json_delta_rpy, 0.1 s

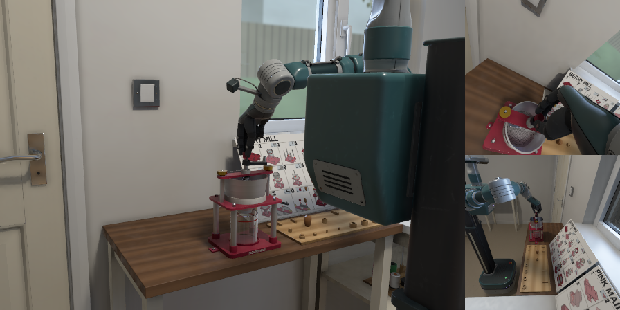R 493 -4 268, 2 8 -100, 99 -17 0, 11, tips 15 32 125, 24 57 126, 6 60 125, -10 43 56, -22 42 51. Base. Camera -410 549 445, 86 -49 -18, -49 -87 2

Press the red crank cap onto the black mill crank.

{"arm": {"position": {"x": -0.2, "y": -0.2, "z": -0.9}, "grip": 0.00}}
